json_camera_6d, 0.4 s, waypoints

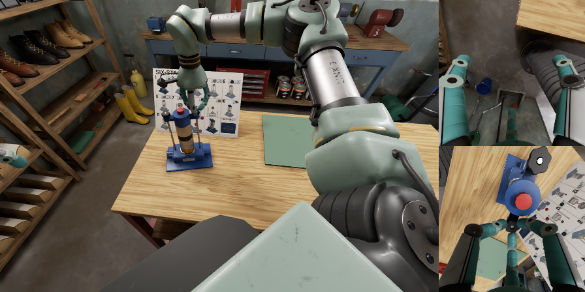R -83 -131 618, 0 67 74, 6 -74 67, 21, tips 0 -18 147, 17 9 146, -15 10 146. L -413 62 274, 0 67 74, 82 -42 38, 142, tips 0 82 147, 71 -41 147, -71 -41 147. Base. Head -35 48. Camera 641, 0 -67 -74
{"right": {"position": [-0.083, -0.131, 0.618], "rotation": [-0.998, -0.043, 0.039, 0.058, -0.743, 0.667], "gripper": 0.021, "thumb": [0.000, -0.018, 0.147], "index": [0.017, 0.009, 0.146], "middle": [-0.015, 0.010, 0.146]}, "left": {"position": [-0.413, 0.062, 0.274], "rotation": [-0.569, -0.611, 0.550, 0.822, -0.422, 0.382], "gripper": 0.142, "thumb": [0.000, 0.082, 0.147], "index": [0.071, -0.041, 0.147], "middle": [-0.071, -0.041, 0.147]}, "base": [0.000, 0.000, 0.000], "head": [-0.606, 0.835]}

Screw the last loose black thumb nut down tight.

{"right": {"position": [-0.083, -0.130, 0.619], "rotation": [-0.390, -0.684, 0.617, 0.921, -0.288, 0.262], "gripper": 0.002, "thumb": [0.000, -0.011, 0.144], "index": [0.009, 0.006, 0.143], "middle": [-0.009, 0.005, 0.143]}, "left": {"position": [-0.413, 0.062, 0.274], "rotation": [-0.569, -0.612, 0.549, 0.822, -0.422, 0.382], "gripper": 0.142, "thumb": [0.000, 0.082, 0.147], "index": [0.071, -0.041, 0.147], "middle": [-0.071, -0.041, 0.147]}, "base": [0.000, 0.000, 0.000], "head": [-0.605, 0.835]}
